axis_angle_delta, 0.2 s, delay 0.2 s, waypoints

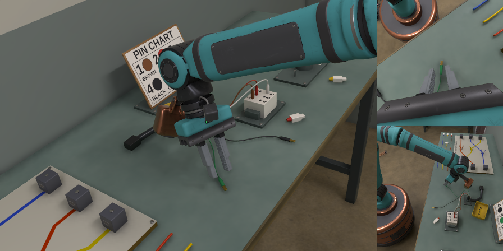R 669 -44 39, -38 18 -91, 42 91 0, 26. Camera 318 500 589, 50 -66 -56, -83 -55 -10

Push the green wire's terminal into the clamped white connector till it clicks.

position: 0.0 0.0 -0.3; rotation: 0.28 -0.85 0.45 0.3
